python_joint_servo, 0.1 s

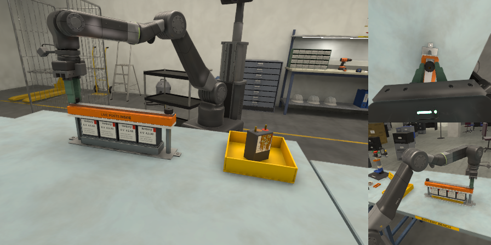R joints 6 53 34 0 94 -131, 726 -140 154, 0 0 -100, -82 -57 0, 26. Torso joints 375. Base. Camera 1038 566 321, -75 -58 -33, -62 78 3
arm.servo_j([0.112, 0.921, 0.585, 0.005, 1.632, -2.292])
arm.gripper.move(0.026)
torso.move(0.375)
base.move(0.000, 0.000, 0.000)

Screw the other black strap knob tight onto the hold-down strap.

arm.servo_j([0.112, 0.925, 0.580, 0.002, 1.637, -1.813])
arm.gripper.move(0.000)
